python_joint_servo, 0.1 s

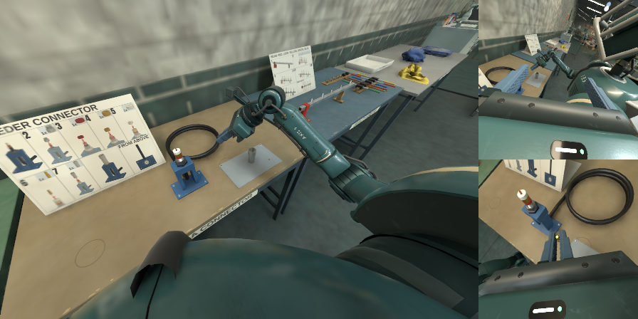R joints 39 33 -26 106 -112 81 -19, 518 -118 198, 35 62 -70, 87 -50 0, 8. L joints 22 51 72 140 -37 87 19, 168 252 498, 45 -89 -7, -89 -45 9, 110. Torso joints 429. Base. Head -21 47. Camera 104 -28 537, 64 -24 -73, -35 -94 0
right.servo_j([0.682, 0.576, -0.454, 1.857, -1.952, 1.411, -0.333])
right.gripper.move(0.008)
left.servo_j([0.377, 0.889, 1.258, 2.445, -0.643, 1.526, 0.338])
left.gripper.move(0.110)
torso.move(0.429)
base.move(0.000, 0.000, 0.000)
head.move(-0.359, 0.812)

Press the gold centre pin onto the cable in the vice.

right.servo_j([0.766, 0.489, -0.529, 1.836, -1.972, 1.439, -0.296])
right.gripper.move(0.000)
head.move(-0.358, 0.812)
